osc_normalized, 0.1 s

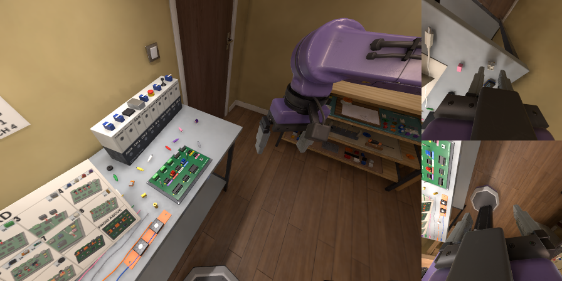R 381 -186 1241, 0 0 -100, 0 -100 0, 94. L 162 808 908, 24 -1 -97, 17 98 3, 34. Base. Camera 129 -4 1545, 68 -3 -74, -5 -100 0

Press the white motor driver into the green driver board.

[0.000, 0.000, 0.000, 0.000, 0.000, 0.000, -1.00, 0.002, -0.001, -0.039, 0.000, 0.000, 0.000, 0.29, 0.000, 0.000, 0.000]
